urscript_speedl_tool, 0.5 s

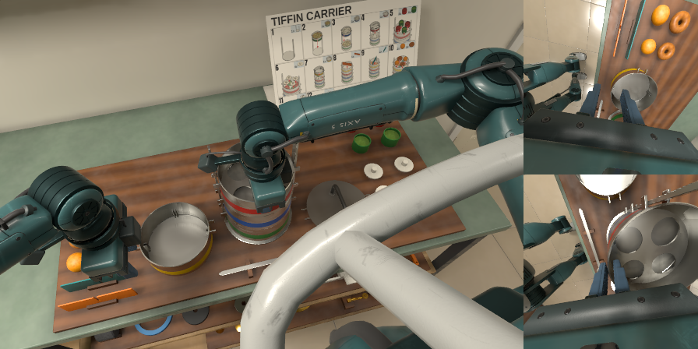R -5 558 309, 1 100 2, -24 -2 97, 12. L -232 553 200, 1 100 1, -23 0 97, 36. Base. Camera 748, -1 83 55, 100 2 0

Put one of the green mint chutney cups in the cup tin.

speedl(in_tool([-0.004, -0.002, -0.034, -0.01, 0.00, 0.01]), a=5) # right
rq_move(213) # right
speedl(in_tool([0.000, 0.000, 0.000, 0.00, 0.00, 0.00]), a=5) # left
rq_move(171) # left
set_base([0.000, 0.000, 0.000])
